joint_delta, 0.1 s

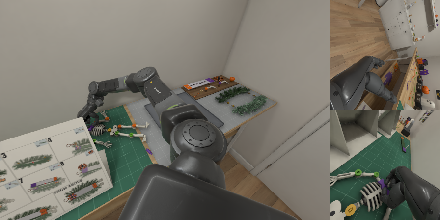R joints 88 50 -109 56 140 -55 -64, 559 -351 29, -11 9 -99, 61 79 1, 2, tips 17 35 105, 19 59 107, 6 44 72, -10 40 65, -21 39 58. L joints -19 33 38 110 21 -44 137, 404 609 102, 100 0 -6, 3 -82 57, 96, tips 15 12 123, 21 -106 124, 4 -106 125, -13 -107 122, -28 -104 102. Torso joints 319. Base. Head -69 41. Camera 32 -79 556, 25 -70 -66, -93 -36 2

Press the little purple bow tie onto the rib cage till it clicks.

R528515492555477515545519t499487502i498514501m500500502r500500501l500500501 B500500500
